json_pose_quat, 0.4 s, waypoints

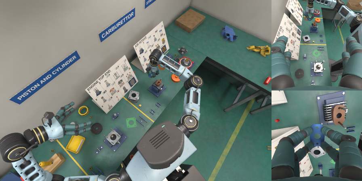R 526 -363 210, 1 0 -100, -100 -9 -1, 14, tips 19 -14 131, 19 16 132, -19 16 132, -19 -14 132. L 375 200 567, 10 -86 -50, -97 -19 13, 112, tips 19 66 131, 19 -66 131, -19 -66 131, -19 66 131. Base. Camera 105 97 1144, 36 -26 -90, -58 -81 0
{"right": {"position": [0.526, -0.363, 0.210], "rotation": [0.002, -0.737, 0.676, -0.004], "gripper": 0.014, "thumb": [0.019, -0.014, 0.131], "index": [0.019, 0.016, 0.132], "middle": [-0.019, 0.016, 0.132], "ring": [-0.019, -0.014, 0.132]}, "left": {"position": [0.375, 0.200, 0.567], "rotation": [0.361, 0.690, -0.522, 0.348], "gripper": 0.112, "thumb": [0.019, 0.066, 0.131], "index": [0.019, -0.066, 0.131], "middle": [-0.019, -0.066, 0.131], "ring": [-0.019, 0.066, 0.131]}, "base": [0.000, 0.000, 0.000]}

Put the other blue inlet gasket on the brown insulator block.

{"right": {"position": [0.477, -0.367, 0.257], "rotation": [0.000, -0.787, 0.617, 0.001], "gripper": 0.000, "thumb": [0.019, -0.008, 0.130], "index": [0.019, 0.007, 0.129], "middle": [-0.019, 0.008, 0.129], "ring": [-0.019, -0.006, 0.128]}}
